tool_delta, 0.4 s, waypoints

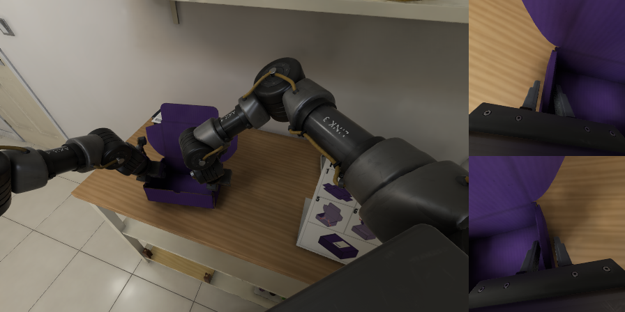R -58 609 457, 7 89 45, 99 0 -16, 28. L -285 611 492, 7 89 45, 99 0 -15, 28. Base. Head -24 46. Camera 674, 0 72 69, 100 0 0

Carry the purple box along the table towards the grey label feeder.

R507558478496489525499 L484491427492500476499 B501500500 E501500
